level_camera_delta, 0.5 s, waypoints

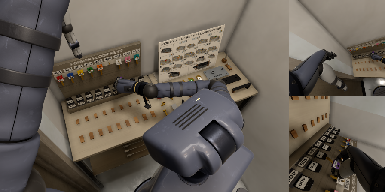R -121 882 667, -32 41 85, -94 -1 -35, 13, tips 15 27 124, 15 65 125, 7 45 65, -10 42 58, -21 41 52. L -175 300 339, 0 100 0, 73 0 -69, 96, tips 15 12 123, 21 -106 124, 4 -106 125, -13 -107 122, -28 -104 102. Base. Camera 1061, 1 84 55, 100 -1 0

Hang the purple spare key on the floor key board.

R460452532548498517487t501508499i501492498m500500500r499501499l501499501 L500500500500500500500 B500500500
